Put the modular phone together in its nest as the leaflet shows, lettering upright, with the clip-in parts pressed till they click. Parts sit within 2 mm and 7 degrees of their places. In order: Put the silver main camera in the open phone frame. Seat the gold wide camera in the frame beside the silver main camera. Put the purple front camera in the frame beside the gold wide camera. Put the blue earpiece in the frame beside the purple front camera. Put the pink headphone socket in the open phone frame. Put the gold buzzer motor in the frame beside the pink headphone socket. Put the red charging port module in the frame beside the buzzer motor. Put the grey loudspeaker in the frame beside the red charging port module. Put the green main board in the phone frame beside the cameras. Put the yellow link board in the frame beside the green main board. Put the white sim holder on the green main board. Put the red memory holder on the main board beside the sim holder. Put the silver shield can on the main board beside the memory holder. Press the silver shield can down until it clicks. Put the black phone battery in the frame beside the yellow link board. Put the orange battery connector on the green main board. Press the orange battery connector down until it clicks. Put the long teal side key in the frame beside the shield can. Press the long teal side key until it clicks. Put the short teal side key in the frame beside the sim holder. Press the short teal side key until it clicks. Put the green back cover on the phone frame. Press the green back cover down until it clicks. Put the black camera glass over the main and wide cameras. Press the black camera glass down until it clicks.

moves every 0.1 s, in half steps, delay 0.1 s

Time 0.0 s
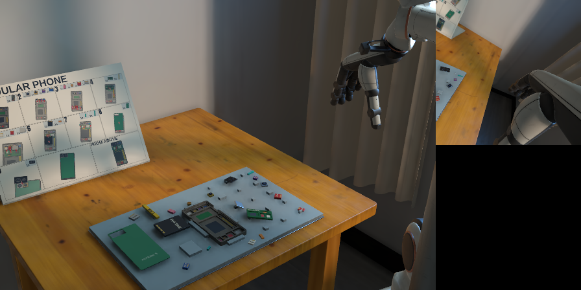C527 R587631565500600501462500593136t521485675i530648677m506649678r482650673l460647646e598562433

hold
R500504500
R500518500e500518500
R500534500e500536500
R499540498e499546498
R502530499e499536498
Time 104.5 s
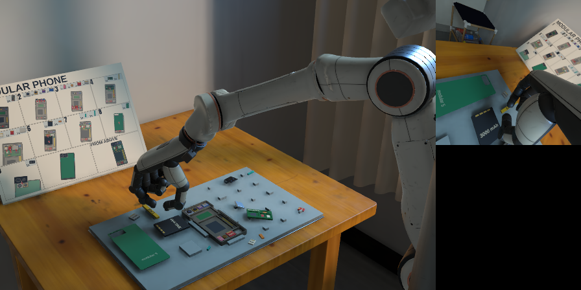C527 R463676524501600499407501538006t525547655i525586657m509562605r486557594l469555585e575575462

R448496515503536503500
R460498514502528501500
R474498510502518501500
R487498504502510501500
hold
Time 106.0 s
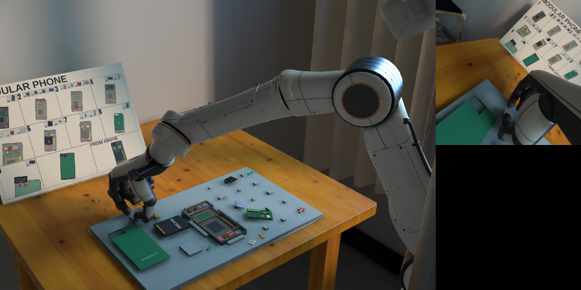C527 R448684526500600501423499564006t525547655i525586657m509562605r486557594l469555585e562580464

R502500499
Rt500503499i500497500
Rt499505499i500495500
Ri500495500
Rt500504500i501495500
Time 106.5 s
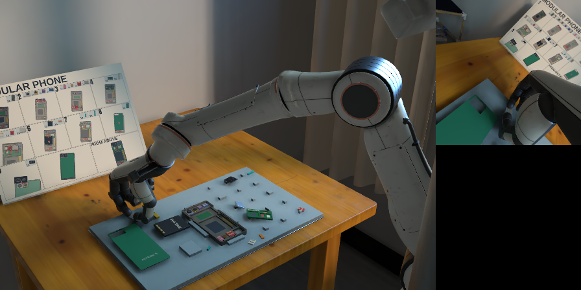C527 R448685526500600501423499564002t524550655i525583657m509562605r486557594l469555585e561580464

Rt501500500i501498499
Rt501502498i501496497m500500497r500500497l501501498
Rt501504497i501495496m500499495r500500496l501501496
Rr500500496
Rt501506497m500500495r500500496l501501496
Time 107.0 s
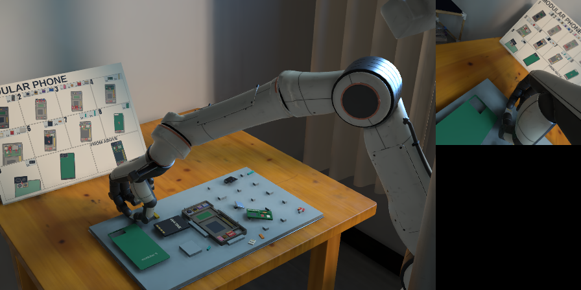C527 R448685526500600501423499564002t524549655i526582656m509561602r486558591l470556582e561580464

Ri500495498m500500495r500500496l501501496
Rr500501496
Rm500500496r500501496l500501497
R502492499m500500496r500501496l500501497
R504484499
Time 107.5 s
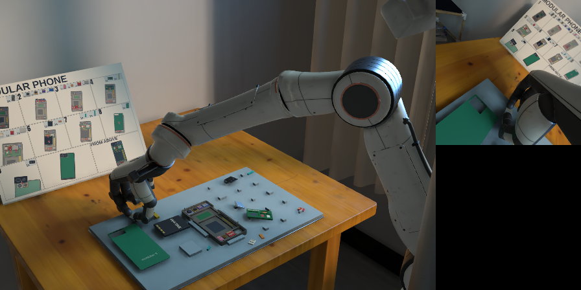C527 R448685526500600501423499564002t525549654i525582657m509561595r486558585l470558576e561580464

R512474497498502501500m500501496r500501496l500501497
R526470495498504501500
R547472490496506499500
R567476487496508499500m500502498r499502499l500501499
R584482482494510500500
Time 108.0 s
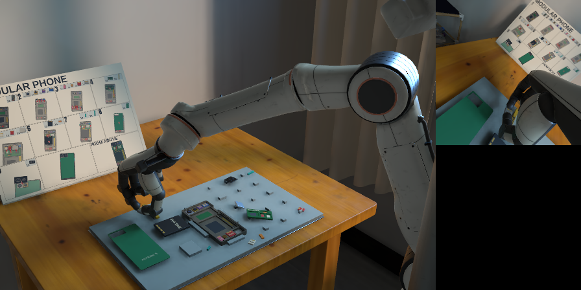C527 R455679524500600499426501567002t525549654i525582657m509562590r486559580l469559573e567577462

R596488478491510498500
R602494477491512498500
R600498479493512496500
R600500479493512496500
R602498479491512496500
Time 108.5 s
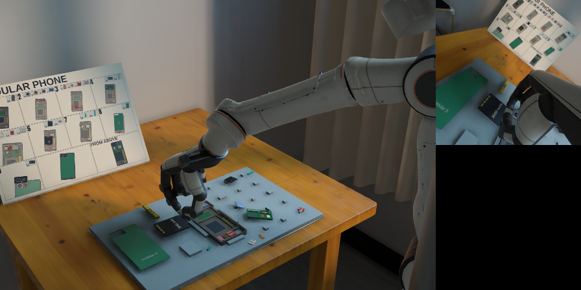C527 R481677518499600493433504574003t525549654i525582657m509564589r486561580l469560572e586571453

R602498479491512498500
R598500480491512498500
R590500480491510496500
R577500484493508496500
R557500488495506497500
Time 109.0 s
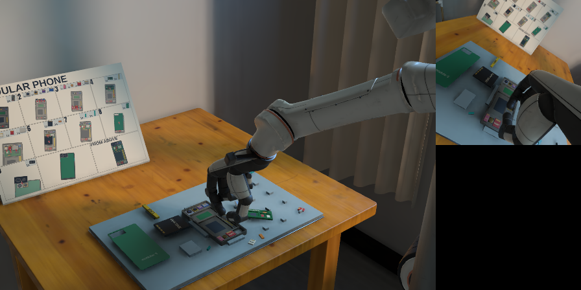C527 R506677512497599486442510581003t525549654i525582657m509564589r486561580l469560572e605570440

R533500492497504497500
R516500497
hold
hold
hold
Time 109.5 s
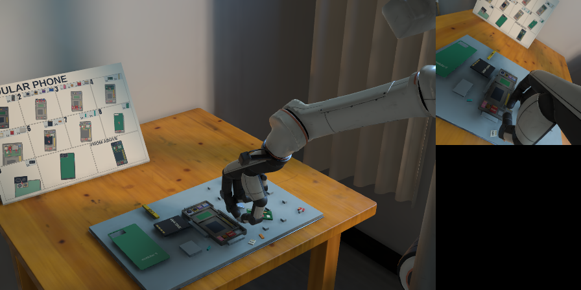C527 R513677511498599485444512582003t525549654i525582657m509564589r486561580l469560572e611571435

R498504499498500501500
R493510498
R493520496497500503500
R492524494
R496522495499502502500
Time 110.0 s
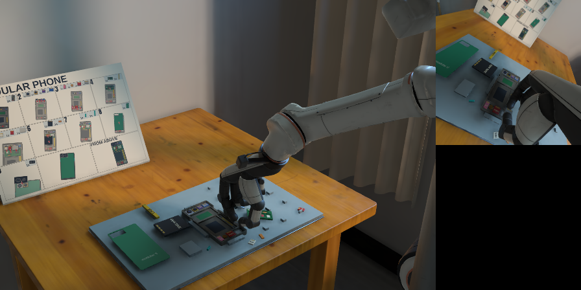C527 R511680510497598483444513582003t525549654i525582657m509564589r486561580l469560572e609571437

R499514496
R501508498
R500504500
R501502502
R503500503
